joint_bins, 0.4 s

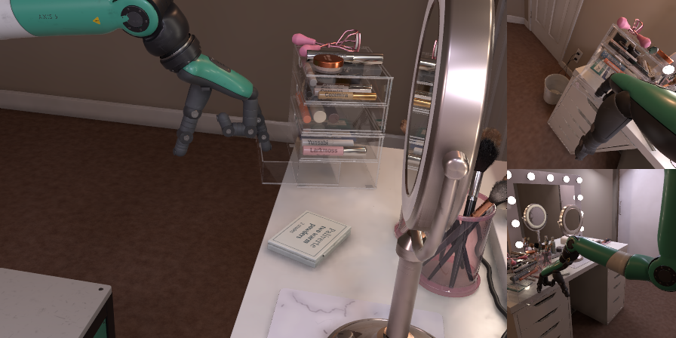R joints 2 -7 105 16 -64 -28, 546 55 39, 0 0 -100, 92 39 0, 86, tips 21 -14 152, 21 131 152, 8 54 93. Camera 757 -874 469, -15 88 -45, 98 19 5

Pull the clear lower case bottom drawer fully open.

134 112 143 131 127 122 181 128 128 128 128 127 128 128 128 128
